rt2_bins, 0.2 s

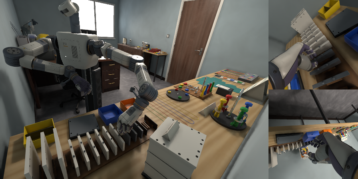R 341 239 910, 73 68 1, -48 52 -71, 27, tips 15 26 125, 21 67 125, 4 68 125, -12 69 122, -28 71 109. L 523 610 862, 0 0 -100, -79 62 0, 17, tips 15 -31 124, 24 -63 125, 6 -63 125, -10 -40 66, -21 -39 59. Base. Camera 956 738 1314, -87 -21 -44, -27 96 8

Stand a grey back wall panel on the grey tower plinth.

0 128 128 128 128 128 128 184 128 128 128 128 128 128 128 128 128 128 128 128 128 128 128 128 128 121 128 128 128 209 128 128 128 128 128 128 128 128 128 128 128 128 128 128 128 128 128 128
